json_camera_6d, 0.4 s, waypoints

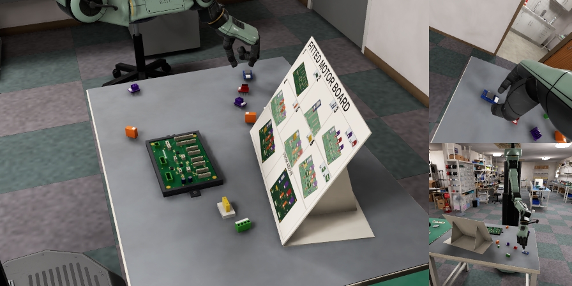R 86 -247 1674, 3 74 67, 100 -3 -2, 17, tips 19 31 149, 20 82 151, 8 53 90, -13 48 80. Base. Camera 819, -4 -82 -57
{"arm": {"position": [0.086, -0.247, 1.674], "rotation": [-0.008, -0.668, 0.744, 0.999, -0.031, -0.017], "gripper": 0.017, "thumb": [0.019, 0.031, 0.149], "index": [0.020, 0.082, 0.151], "middle": [0.008, 0.053, 0.090], "ring": [-0.013, 0.048, 0.080]}, "base": [0.000, 0.000, 0.000]}

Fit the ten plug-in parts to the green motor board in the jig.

{"arm": {"position": [0.094, -0.245, 1.682], "rotation": [-0.010, -0.669, 0.743, 0.999, -0.033, -0.016], "gripper": 0.016, "thumb": [0.019, 0.032, 0.148], "index": [0.020, 0.081, 0.151], "middle": [0.008, 0.053, 0.089], "ring": [-0.013, 0.048, 0.080]}, "base": [0.000, 0.000, 0.000]}
